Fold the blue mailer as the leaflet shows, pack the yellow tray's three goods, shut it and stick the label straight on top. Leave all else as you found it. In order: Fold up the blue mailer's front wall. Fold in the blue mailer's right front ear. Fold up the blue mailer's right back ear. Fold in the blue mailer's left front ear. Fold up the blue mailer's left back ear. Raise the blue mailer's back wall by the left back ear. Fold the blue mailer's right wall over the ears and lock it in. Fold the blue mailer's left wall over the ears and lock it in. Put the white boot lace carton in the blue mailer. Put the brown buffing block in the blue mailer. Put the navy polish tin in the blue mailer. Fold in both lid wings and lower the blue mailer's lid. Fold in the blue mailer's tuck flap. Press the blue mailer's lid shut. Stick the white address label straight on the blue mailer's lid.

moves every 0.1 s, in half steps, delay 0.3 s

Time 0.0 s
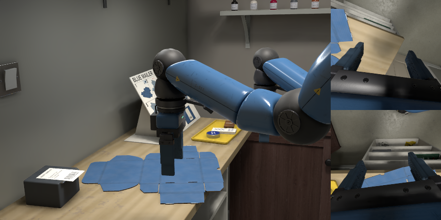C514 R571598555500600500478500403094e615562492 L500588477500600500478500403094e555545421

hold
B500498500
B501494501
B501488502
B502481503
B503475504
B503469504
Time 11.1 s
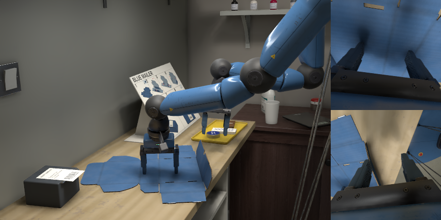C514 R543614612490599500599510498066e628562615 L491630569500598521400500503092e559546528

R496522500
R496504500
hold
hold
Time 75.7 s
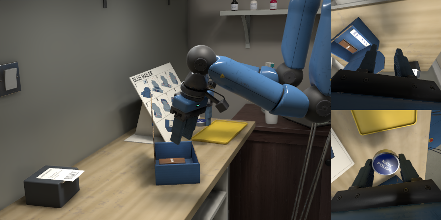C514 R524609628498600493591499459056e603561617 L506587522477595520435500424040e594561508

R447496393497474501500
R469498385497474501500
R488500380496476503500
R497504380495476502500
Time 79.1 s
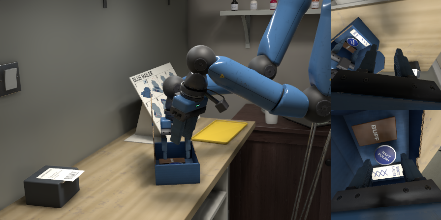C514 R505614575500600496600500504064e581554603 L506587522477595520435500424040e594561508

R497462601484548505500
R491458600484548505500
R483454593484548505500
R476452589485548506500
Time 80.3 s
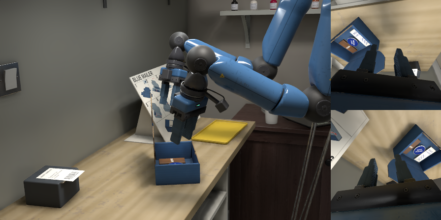C514 R499587625479595477573500432041e585556621 L506587522477595520435500424040e594561508

R472502485502486496500 L464502517497516496500
R445504467505472496500 L427504529496532495500
R433506461506466494500 L411506533495538493500
R436510458506468494500 L416508536495536493500
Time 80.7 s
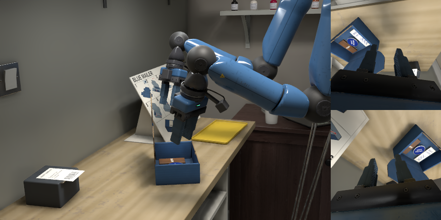C514 R498587624480595477574500433041e582555621 L506587522477595520433500425040e590561508

R463510448507480495500 L449508547494524494500
R494510440506494497500 L486510559493508496500
R510506444508500498500 L503508557492500498500
R513504452508500498460 L505502549492500498460
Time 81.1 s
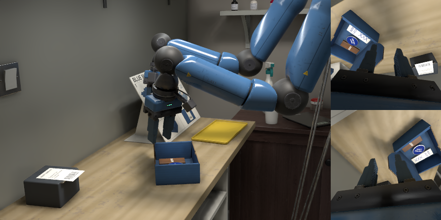C514 R484589613490597478588498453041e568548619 L487589533489597521415502447040e570554511

R509502471 L507500529496500498500
R508502490 L508502511
R510502499 L510502503
R513500498500504500500 L513502505500496500500
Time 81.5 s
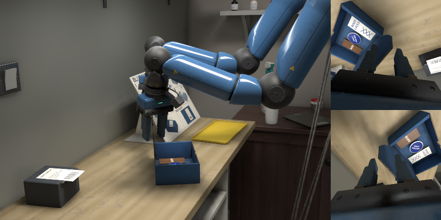C514 R486590603492598483589499453041e568548614 L488590542491598516415501447040e568553516

R517500493500528500500 L515502506500472500500
R516502493500552500500 L516504509500448500500
R514502492502566501500 L515504510499434502500
R515504490501572503500 L514504512498428504500
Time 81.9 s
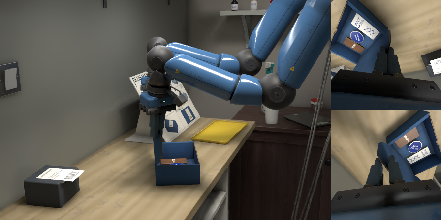C514 R488591602492598483587499450006e572550613 L490591544491598516417501444003e571554516

R516504488499572506500 L515506515501428507500
R518506487499568511500 L517508514501430510500
R520506488496560516500 L519510515503438515500
R522510489494550519500 L523512513505450521500
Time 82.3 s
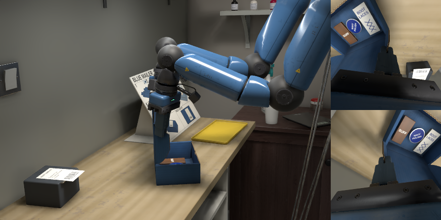C514 R491591600482598490552500414002e580554611 L493591546481598509455499411002e578557517

R530518491492534532500 L531520510504466534500
R539526496493518546500 L539528508502480547500
R545532497493508553500 L543536505501490553500
R541536500495502554500 L542540502500498555500
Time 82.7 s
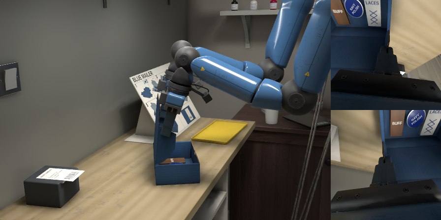C514 R496593598460591498509501400002e596560611 L498593549459591499498498400002e591561515

R534540500497500555500 L537544500497500555500
R529540502498500554500 L530546500496500553500
R522536501500500546500 L522542501498502545500
R513528501500500534500 L515534501498502533500
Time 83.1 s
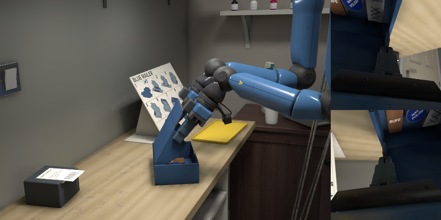C514 R504599598428570497504501400002e627562617 L506598549428570497503499400002e614562502

R507520499498498524500 L511526501499500522500
R505516498499498515500 L506520501499500513500
R505512498499500513500 L504516500500500509500
R505510498499500511500 L504516500500500509500
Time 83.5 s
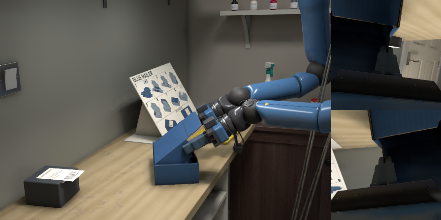C514 R509606598410543497504502400002e637560620 L510605550410543497503498400002e618561496

R502508496498500508500 L504514500499500506500
hold
R500502496
hold
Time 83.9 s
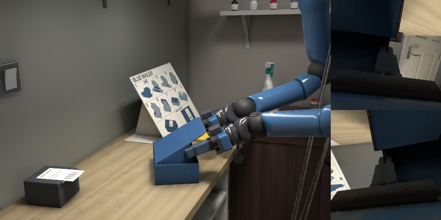C514 R510608598406533496504501400002e637560620 L511608550406533497503498400002e617561496

R500502496501498498518
hold
hold
hold
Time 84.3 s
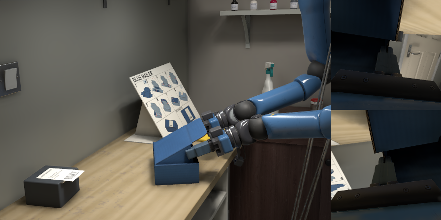C514 R510608598406533496504501400002e637560620 L511608550405532496503498400002e617561496

hold
R500500500
hold
R515498501
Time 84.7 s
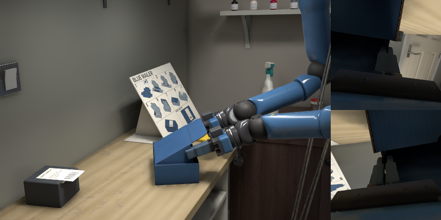C514 R510609598406533496505501400020e637560620 L511608550405532497503498400002e617561496

R539490503
R538490505
R518494505497498496500
R501498507497496494500
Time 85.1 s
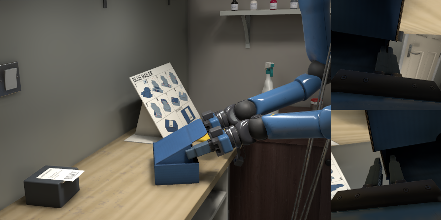C514 R512608598406533496505501400020e641559621 L511608550405532497503498400002e617561496

R498500508
R498500508497498496500
R498500508496496495500
R498498508496496495500
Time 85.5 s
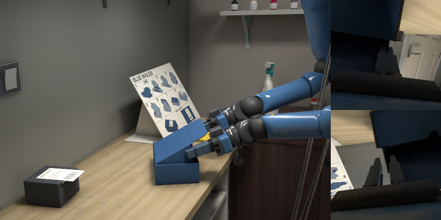C514 R516607599407536494507499400020e644558621 L512608550405532497503498400002e617561496

R498498508497496494500
R499500511498496492500
R499500513495496493500
R499498513493494492500
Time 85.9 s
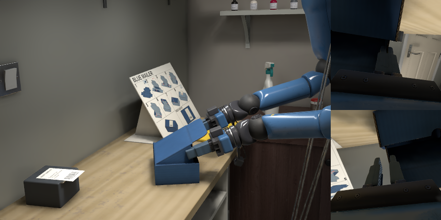C514 R516607601408539490509496400020e644558619 L512608550405532497503498400002e617561496

R498498512494492490500
R488494518490488485500
R475488525482480474500
R461480524474474468530
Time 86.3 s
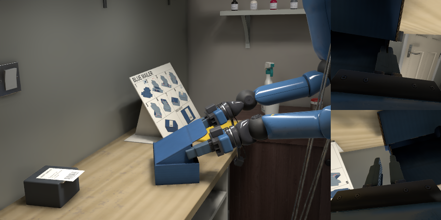C514 R516606604412545484513491401020e644558615 L512608550405532497503498400002e617561496

R451478514473472462500
R447480501474472461500
R446484491474472461500
R452492480472472460500
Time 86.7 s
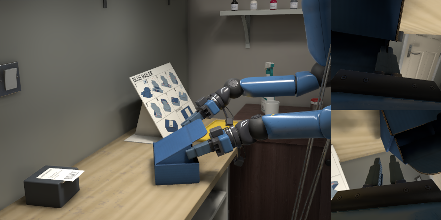C514 R510603609425556464524473407020e627562612 L512608550405532497503498400002e617561496

R463504464472472460500
R471516452474472461500 L501504498501500498518
R478520449476472461500
R482520454479476468500
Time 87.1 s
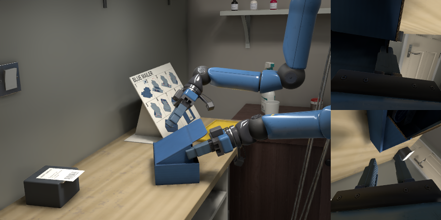C514 R498601605458563435531442424050e599560620 L512608550405532497503498400002e617561496

R492524473487486482500
R500528488
R504530493 L500500500
R503528495 L509496500
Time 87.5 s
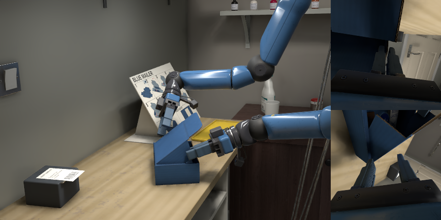C514 R493605596483559421528426439050e578553624 L512609550406533497503498400020e617561496

R503532495 L531490501
R504536493 L544484490501502494500
R504534493 L535474457506506481500
L519464440510510474480
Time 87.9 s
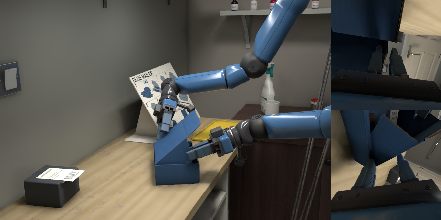C514 R493608595484557420528425440047e576552624 L514608550406533497503498400020e618561494

L500456463510510478500
L486452492507508483500
L479452505504506484500
L477452513506506481500
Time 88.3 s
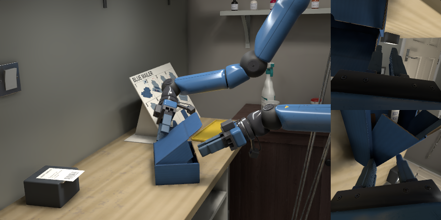C514 R493609595483557420528425440045e576552625 L522601541411546503498503400020e631557486

L474446531509510475500
L475448555512514470500
L479472580513514468500
L486494584511512472500
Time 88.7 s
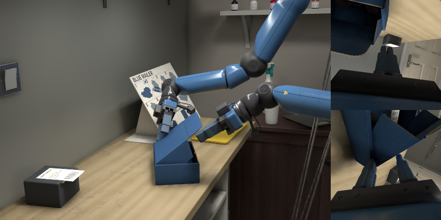C514 R493609595483558420528425440045e576552624 L518589543419557511493509401000e630558492

L491502550505508482500
L494504515
hold
hold
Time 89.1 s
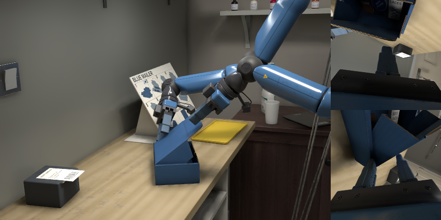C514 R493609595484558420528425440045e576552624 L516583558433571523487519403000e617562500

hold
hold
L491502500
L487504499
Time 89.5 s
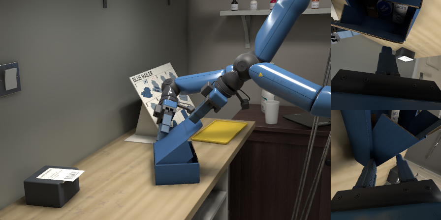C514 R493609595484558420528425440045e576552624 L516584559434572523486519403000e617562500

L487506499
hold
hold
L493502501
hold
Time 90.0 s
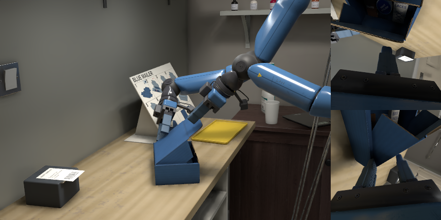C514 R493609595484558420528425440045e576552624 L515584559434572523486519403000e617562501

L505524521501500487500
L526562557501500464500
L541590584503500449500
L548602592503500445500
L547600589503500445500
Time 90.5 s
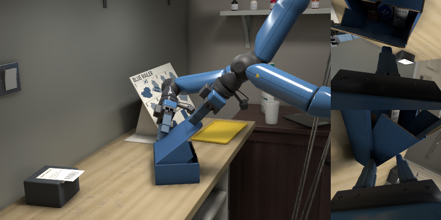C514 R493609595483558420528425440045e576552624 L519590564443579524489521403000e612562503

L540590581504500447500
L528578561504500459500
L518572533502500480500
L507564513501500494500
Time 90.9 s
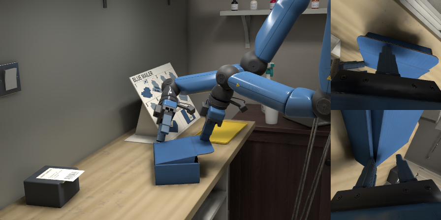C514 R493609595483558420528425440045e576552624 L531613585482595525499525403000e599562514

L502560501
L496544498
L495524497
hold
